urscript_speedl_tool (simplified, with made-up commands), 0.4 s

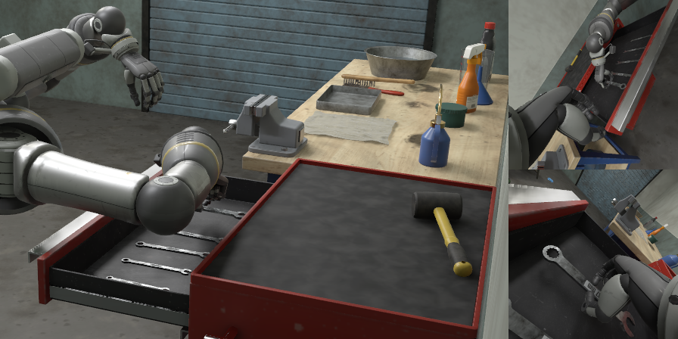R -76 662 1656, 0 100 0, 31 0 95, 5, tips 15 26 90, 15 50 91, 5 38 52, -8 35 47, -19 35 42. L -234 481 1852, 12 99 4, -74 6 66, 22, tips 13 -22 104, 18 -57 105, 3 -57 105, -10 -57 102, -23 -59 92. Camera 694, 2 32 95, 100 -5 0

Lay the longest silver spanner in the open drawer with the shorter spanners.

right: speedl(in_tool([0.000, 0.000, 0.074, 0.00, 0.01, 0.00]), a=5)
right: rq_move(255)
right: set_thumb([0.000, 0.000, 0.000])
right: set_index([0.000, 0.000, 0.000])
right: set_middle([0.000, 0.000, 0.000])
right: set_ring([-0.002, 0.002, 0.000])
right: set_little([0.000, 0.000, 0.000])
left: speedl(in_tool([0.000, 0.002, 0.002, 0.01, 0.00, 0.02]), a=5)
left: rq_move(184)
left: set_thumb([0.000, 0.000, 0.000])
left: set_index([0.000, 0.000, 0.000])
left: set_middle([0.000, 0.000, 0.000])
left: set_ring([0.000, 0.000, 0.000])
left: set_little([0.000, 0.000, 0.000])
